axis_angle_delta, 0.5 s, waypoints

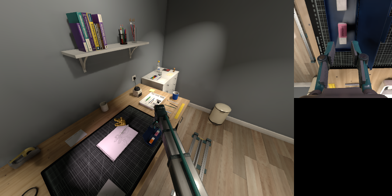R 537 457 91, 0 0 -100, 0 100 0, 33. Base. Camera 27 220 827, 67 46 -59, 57 -82 0

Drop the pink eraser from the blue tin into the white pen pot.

position: 0.1 -0.1 -6.6; rotation: 0.39 -0.58 -0.71 0.7
